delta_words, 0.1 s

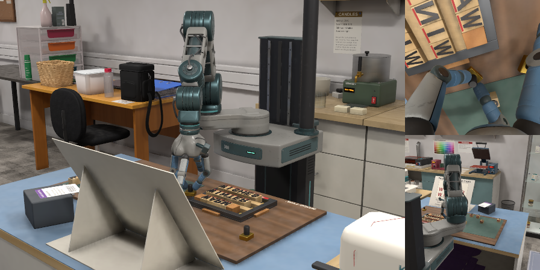R -42 535 1550, 0 100 0, -96 0 26, 12, tips 0 -16 157, 121 0 141, 0 16 158, -121 0 141. Base. Camera 585, 0 24 97, 100 1 0

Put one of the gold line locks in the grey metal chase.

R up 18 near 1 tipaway 0 close 12t500503499i497500503m500496498r504500503 B500500500
